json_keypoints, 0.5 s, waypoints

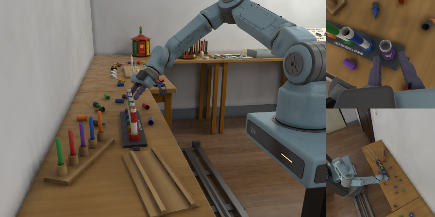R 527 -334 80, 60 37 -71, 53 -85 0, 31. Base. Camera 589 703 361, -15 -94 -30, -99 16 0
{"arm": {"points": [454.5, -378.9, 164.7, 513.4, -312.4, 80.2, 540.1, -355.6, 80.0]}, "base": [0.0, 0.0, 0.000]}

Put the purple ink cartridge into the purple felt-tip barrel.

{"arm": {"points": [439.7, -299.5, 266.4, 493.5, -251.0, 168.6, 510.9, -287.9, 168.3]}, "base": [0.1, 0.0, 0.000]}
